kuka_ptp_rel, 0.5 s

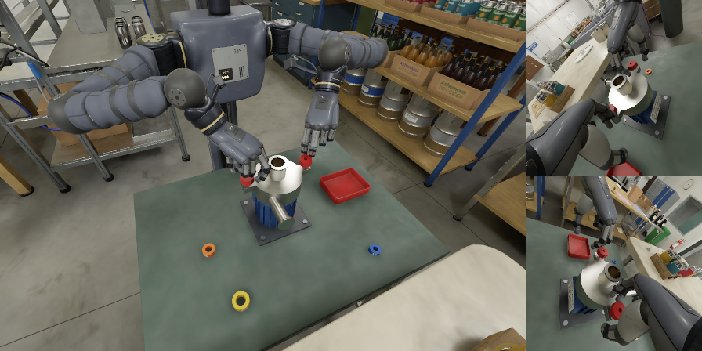R joints 84 47 -69 102 85 -70 7, 557 -137 189, 0 0 -100, 68 73 0, 47, tips 15 16 124, 24 78 126, 6 77 125, -10 40 66, -21 39 59. L joints 89 37 -75 106 76 -70 28, 540 53 191, 1 0 -100, -74 67 -1, 43, tips 15 -15 124, 23 -74 125, 4 -73 125, -10 -40 66, -21 -39 59. Torso joints 609. Camera 938 -286 591, -63 32 -71, 45 90 1

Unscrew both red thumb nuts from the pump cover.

R: PTP_REL {A1 0.25, A2 -1.06, A3 0.14, A4 -2.53, A5 0.27, A6 -0.25, A7 -1.64}
R: GRIP(46.9)
R: SET_middle({middle_x -0.1, middle_y 1.6, middle_z -0.2})
L: PTP_REL {A1 1.28, A2 -4.91, A3 -1.51, A4 -1.61, A5 -1.63, A6 -0.01, A7 3.73}
L: GRIP(48.9)
L: SET_index({index_x 0.2, index_y -3.2, index_z -0.2})
L: SET_middle({middle_x 1.3, middle_y -3.6, middle_z 0.1})
SET_torso({t1 -1.0})
